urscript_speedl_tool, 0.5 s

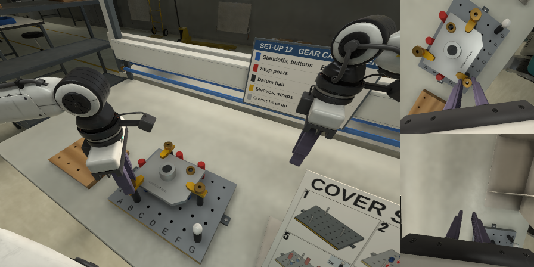R 242 331 285, 0 100 0, -51 0 -86, 27. L -180 393 244, 0 100 0, 21 0 -98, 27. Base. Camera 499, 0 67 74, 100 0 0

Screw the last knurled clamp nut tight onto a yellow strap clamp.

speedl(in_tool([0.000, 0.000, 0.000, 0.00, 0.00, 0.00]), a=5) # right
rq_move(201) # right
speedl(in_tool([0.000, 0.000, 0.001, 0.00, 0.00, 2.01]), a=5) # left
rq_move(255) # left
set_base([0.000, 0.000, 0.000])
